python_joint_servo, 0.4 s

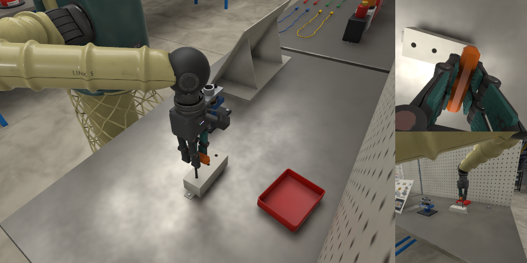R joints 121 55 58 102 -74 -81 -137, 737 -343 987, 0 0 -100, -3 -100 0, 17. Torso joints 585. Base. Camera 1014 -677 1458, -46 58 -67, 82 57 -6
arm.servo_j([2.112, 0.959, 1.017, 1.788, -1.296, -1.421, -2.388])
arm.gripper.move(0.017)
torso.move(0.585)
base.move(0.000, 0.000, 0.000)

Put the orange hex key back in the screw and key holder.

arm.servo_j([2.080, 0.964, 1.022, 1.795, -1.319, -1.401, -2.380])
arm.gripper.move(0.044)
